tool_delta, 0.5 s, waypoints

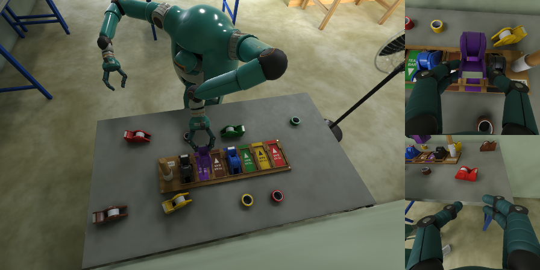R -437 737 722, 28 50 -82, -95 0 -32, 36, tips 0 -27 145, 12 26 146, -12 27 147. L 19 733 358, 14 73 -66, -98 1 -19, 38, tips 0 28 145, 12 -28 146, -12 -28 146. Base. Camera 879, 2 87 50, 100 -3 0

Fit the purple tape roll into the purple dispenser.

R500500500500500500501t500500500i500499500m500500500 L452506544500500500485t500476491i500520494m500521493 B500500500
